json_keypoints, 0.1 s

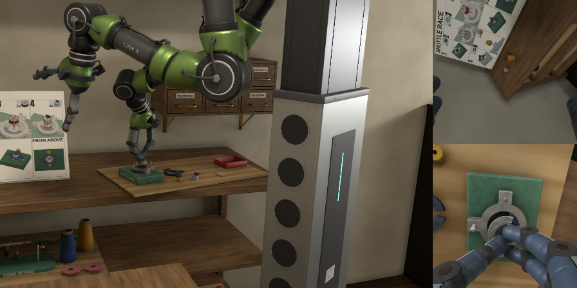R 535 -82 89, 0 7 -100, 10 99 7, 0, tips 0 -5 145, 12 7 147, -12 5 146. L 450 301 310, 77 0 -64, -64 0 -77, 126, tips 0 75 145, 12 -74 147, -12 -74 147. Base. Camera -605 1052 512, 58 -78 -23, -80 -60 5
{"right": {"points": [535.3, -90.1, 208.6, 534.0, -91.9, 88.2, 536.1, -72.1, 89.5], "thumb": [0.0, -5.3, 145.1], "index": [11.5, 6.7, 147.2], "middle": [-11.5, 5.3, 146.2]}, "left": {"points": [358.5, 301.2, 387.0, 403.4, 301.0, 253.9, 497.4, 301.2, 365.8], "thumb": [0.0, 75.2, 145.4], "index": [11.5, -74.0, 146.6], "middle": [-11.5, -74.0, 146.6]}, "base": [0.0, 0.0, 0.000]}

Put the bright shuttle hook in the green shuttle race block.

{"right": {"points": [536.4, -89.3, 205.2, 536.0, -91.1, 84.8, 536.4, -70.6, 86.2], "thumb": [0.0, -1.9, 143.7], "index": [11.5, 2.1, 145.3], "middle": [-11.5, 3.6, 145.5]}, "left": {"points": [359.0, 300.7, 387.1, 403.7, 300.5, 253.9, 497.8, 300.6, 365.7], "index": [11.5, -74.1, 146.5], "middle": [-11.5, -74.1, 146.5]}, "base": [-0.1, 0.1, 0.000]}
